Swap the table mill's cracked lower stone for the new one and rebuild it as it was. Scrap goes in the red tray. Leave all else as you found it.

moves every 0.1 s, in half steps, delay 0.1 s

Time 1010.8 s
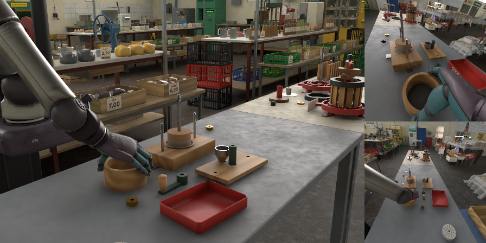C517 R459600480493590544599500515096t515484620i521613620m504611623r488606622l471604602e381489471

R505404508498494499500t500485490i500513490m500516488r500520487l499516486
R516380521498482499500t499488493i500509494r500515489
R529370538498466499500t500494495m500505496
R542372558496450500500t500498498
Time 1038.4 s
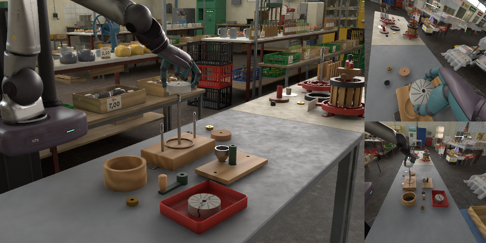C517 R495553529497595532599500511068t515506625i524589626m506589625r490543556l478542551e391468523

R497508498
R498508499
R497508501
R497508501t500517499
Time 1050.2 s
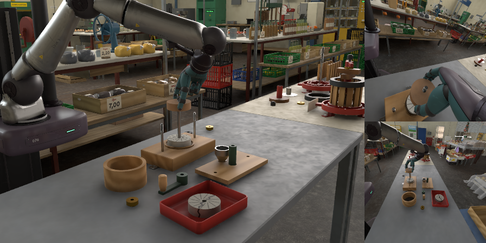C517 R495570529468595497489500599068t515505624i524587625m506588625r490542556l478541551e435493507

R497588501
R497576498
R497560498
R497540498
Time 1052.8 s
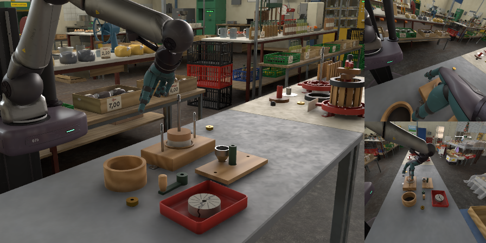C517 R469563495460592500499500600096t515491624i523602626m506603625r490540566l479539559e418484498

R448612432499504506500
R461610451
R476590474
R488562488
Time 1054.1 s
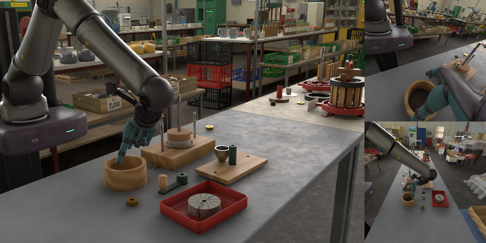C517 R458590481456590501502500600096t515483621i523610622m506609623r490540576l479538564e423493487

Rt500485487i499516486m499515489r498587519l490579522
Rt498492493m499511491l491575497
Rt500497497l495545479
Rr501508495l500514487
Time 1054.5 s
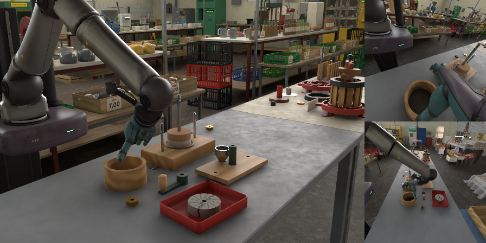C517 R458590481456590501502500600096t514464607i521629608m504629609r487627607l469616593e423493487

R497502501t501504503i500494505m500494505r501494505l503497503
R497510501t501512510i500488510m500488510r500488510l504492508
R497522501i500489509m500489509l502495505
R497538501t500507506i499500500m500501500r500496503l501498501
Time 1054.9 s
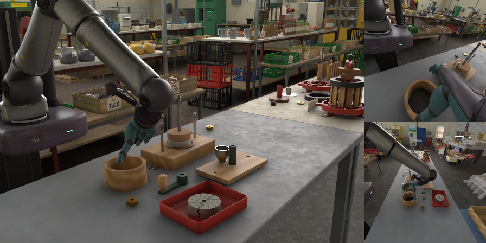C517 R458591481456590501502500600096t515471613i521621614m504622616r487621613l471616593e423493487

R497550501t500503501i500499500m500500499r500498501l500498501
R497548501t500498498i500497502m500497502l500498502
R498538499t500499499
R498520499t500501501
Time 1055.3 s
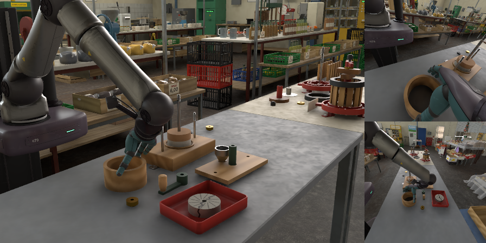C517 R458599481456590501502500600096t515475615i521618617m504619617r487618615l471614594e425496485

Rt500506503i500498501m500499500
R497502501t500501500i500500501m500499500
Rt500503501i500498501m500499501
Rt500509503i500494502m500496501
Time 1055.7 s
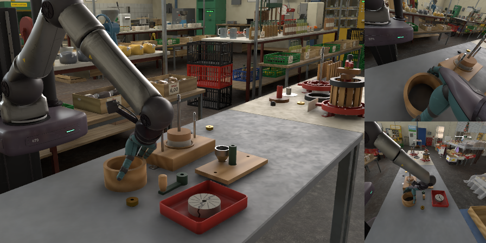C517 R458601481456590501502500600096t515478617i521616618m504617618r487618615l472614595e426498484

Rt500501501i500494503m500496503r500495503l500496504
Rt500501502i500498502m500496503
Rt500494498i500504498r500496503l500495503
Rm500496503r500496503l500495503
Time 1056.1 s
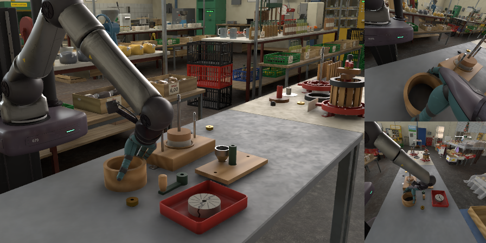C517 R458601481456590501502500600096t515481619i521612620m504612622r487614617l471610598e426498484

Rm500495503r500496503l500495503
Rm500495502r500495503l500496503
Rt500503501m500499500r500497501l500500501
Rt500510504i500496502m500498500
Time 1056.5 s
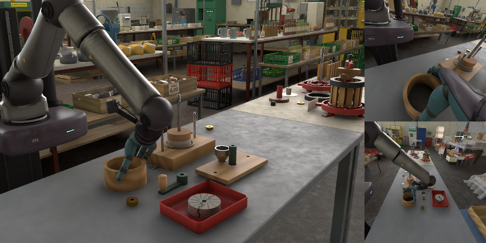C517 R458601481456590501502500600096t515477617i521615618m504608624r488609621l471605602e426498484

Rt500518506i500492503m500496500
Rt500519505i500491504m500494501l501499500
R499496502i500491503m500489502r500498501l501498501
R499484502t499514503i500491504m500487503
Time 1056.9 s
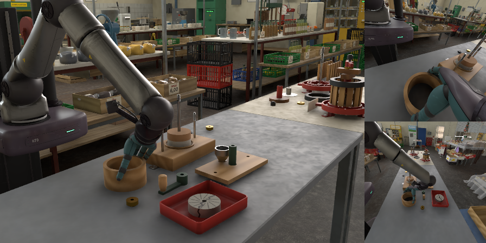C517 R458601481456590501502500600096t516487621i521612620m504610624r488608621l472605602e426498484

R499466502500502500500t498513503i500489504m500485503r500497501l500499501
R501432505500506500500r500497501
R507402511500512500500i500490503m501486502e470456531
R518378525500522500500e462448540
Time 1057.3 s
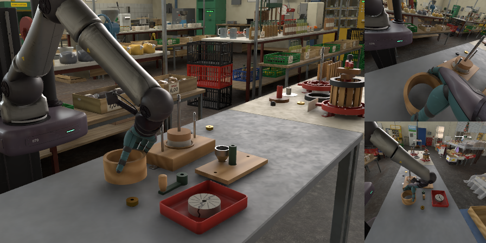C517 R459594481456590502504500600096t516486621i521611621m503609625r487607622l472604603e424495486

R529368538500534500500e457446544
R539368551500546500500e454446547
R545374562500556500500
R552384573500566500500t498514503r501497501
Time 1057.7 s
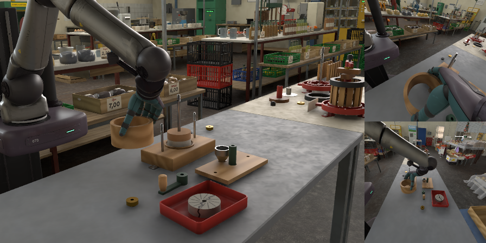C517 R465571489458590511525500597096t516486621i521611621m504609625r487607622l472603603e417485493

R557394580502572501500
R563404589503578499500
R568414594501584498500
R571426600501590498500
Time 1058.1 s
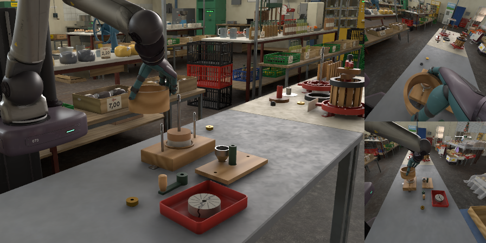C517 R476553504466590528565500576096t515485621i521611621m504609625r488607622l472603603e407476504

R572438606500592500500
R568462601500588500500
R561488590501578498500t497514502
R543526565499558497500
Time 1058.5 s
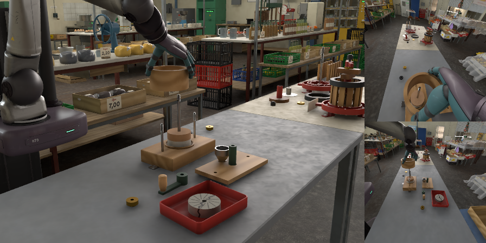C517 R489543522485590541595501532096t515486621i521611621m504609625r488607622l472603603e395470517

R526556539499536497500
R510582518
R502598504t497511502i499489504m501485502r500496501
R499606502500502500500
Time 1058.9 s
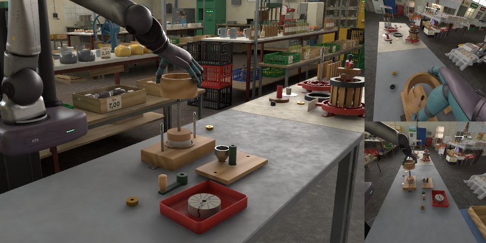C517 R495553529495590543599500511096t515487622i521611620m504610625r488607622l472603603e392469521

R498608499
R496606500
R496602500
R496586500e550522471
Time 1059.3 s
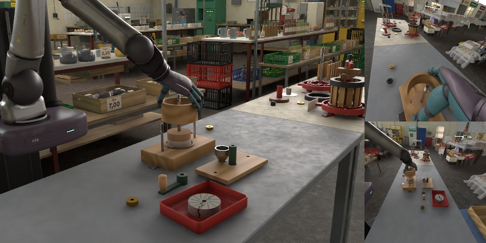C517 R495573530495590544599500510096t515486621i521611621m504610625r488607622l472603603e401472515

R497568498
R497548498
R497534498
R496518500
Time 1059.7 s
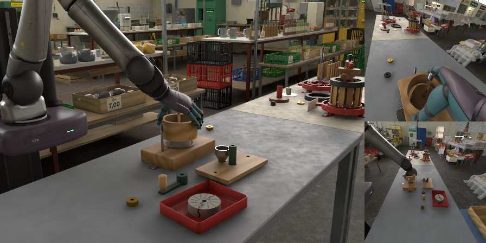C517 R495585529495590543599500510096t515486621i521611621m504610625r488607622l472603603e409475510

hold
R497500501t498511502
hold
hold
hold
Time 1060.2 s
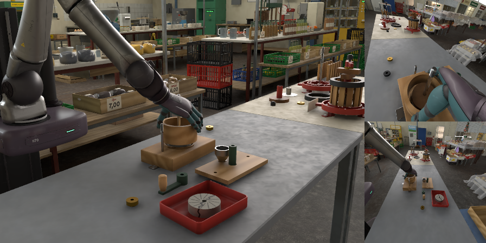C517 R495587529495590543599500510096t515486621i521611621m504610625r488607622l472603603e411476509

R497502498
R497506498501500498500
R497510498
R497510498
R497510498
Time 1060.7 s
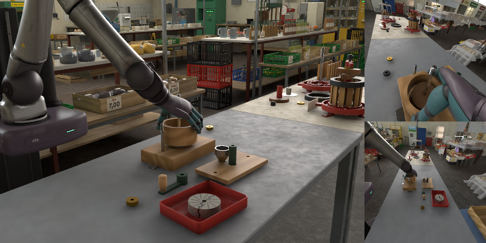C517 R495588529496590544599500510096t515486621i521611621m504609625r488606622l472603603e411477508

R498510499
R498510499
R497510501
hold
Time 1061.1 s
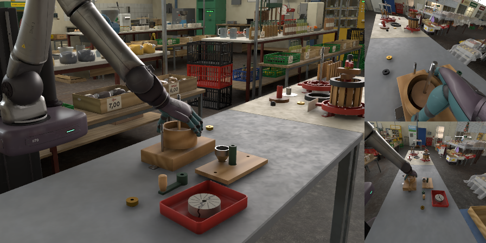C517 R495590529496590544599500510096t515486621i521611621m504609625r488606622l472603603e413478507

R497502501
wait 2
Rt500506501i500495502m500493501r500498500
R498496499t499500500i500500501m500500501r500501500
R497484501t500498499i500502499m500502499r500502499l500502499
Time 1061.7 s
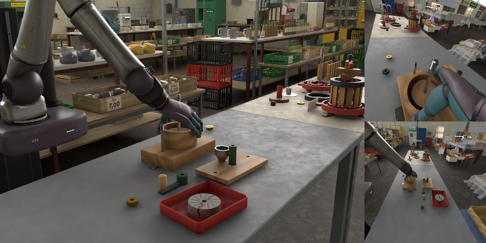C517 R495591529496590544599499510096t515486621i521612621m504610625r488607622l472603603e413478506

R497466501t500496497i500503497m500504497r500504498l500504497
R497436501t499492496i500510492m500511491r500511493l500513490
R499412497t502485491i500513490m500515487r500514490l499516486
R510406492496496500500t500489494i500508494m500511491l498514488
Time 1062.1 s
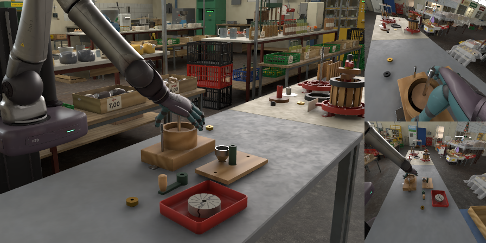C517 R495584529496590544599499510096t515478618i521619615m504618619r487615617l472611597e410476509

R525414482491490499500t498494495r500509494
R557436462481480496500t499498498
R587456440471470494500r500503498
R607484426466462491500
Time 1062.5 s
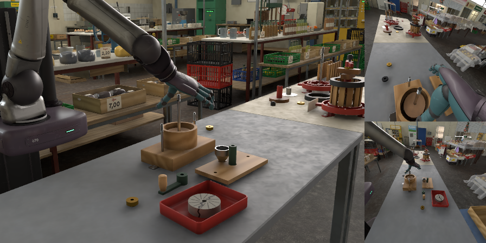C517 R501570525494593536598499518096t514469612i521624611m504626612r487626609l471621588e405473514

R615506420462458489500
R614530421463458485500e604568469
R608548424465460484500
R588568438471468485500
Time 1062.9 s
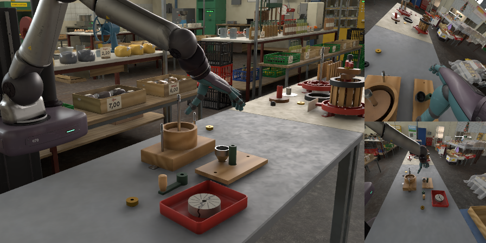C517 R522572510494599513590500543096t515468611i521624611m504626612r487626609l471621588e422482509

R566580451478476487500
R539574470487486490500
R518554485494492494500
R505530496
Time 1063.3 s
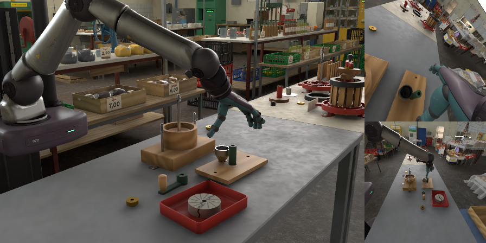C517 R533586501499600500583500555096t515468611i521624611m504626612r487626609l471621588e435495503

hold
hold
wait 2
Rt500502501i500498502m500499501r500498501
Rt502507506i501492508m501494505r500476508l500494506
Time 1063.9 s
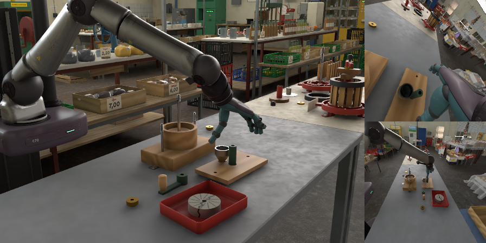C517 R534588501500600500583500556096t515468611i521624611m504626612r487626609l471621588e436497502

Rt502513509i502486511m502487509r500436498l503463518
Rt499516510i502484510m502484511r502424471l507428503
Rt500513506i501488506m501487508r503445454l507428469
Rt500507503r502478465l505459458
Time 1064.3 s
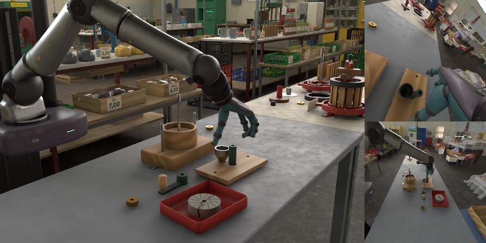C517 R534588501500600500583500556096t515483621i523609623m506612623r488551595l475562601e436497502

Rt500503501l501491470
Rr500499496l501500491
R496500500t499511501i500495501m500493500r501500495l501500495
R496512500t499517501i500488501m500487500l501500497
